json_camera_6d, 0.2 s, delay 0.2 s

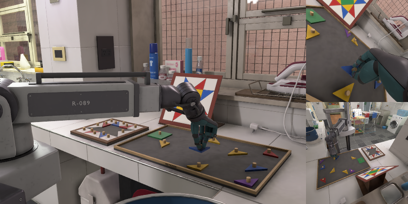R 172 155 991, 3 98 21, 64 -18 74, 5, tips 15 39 122, 24 62 122, 7 56 123, -9 30 72, -17 31 63. Base. Camera 1307, -3 -98 -21
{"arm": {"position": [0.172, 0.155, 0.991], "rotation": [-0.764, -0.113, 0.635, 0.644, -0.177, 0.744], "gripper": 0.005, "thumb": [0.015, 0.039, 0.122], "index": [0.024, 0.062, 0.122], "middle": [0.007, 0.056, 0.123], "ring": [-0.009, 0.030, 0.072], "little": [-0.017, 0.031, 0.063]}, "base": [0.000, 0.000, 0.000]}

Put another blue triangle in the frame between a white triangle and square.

{"arm": {"position": [0.119, 0.138, 1.074], "rotation": [-0.773, -0.119, 0.623, 0.634, -0.184, 0.751], "gripper": 0.000, "thumb": [0.015, 0.042, 0.120], "index": [0.024, 0.060, 0.122], "middle": [0.007, 0.054, 0.122], "ring": [-0.009, 0.030, 0.071], "little": [-0.016, 0.031, 0.064]}, "base": [0.000, 0.000, 0.000]}
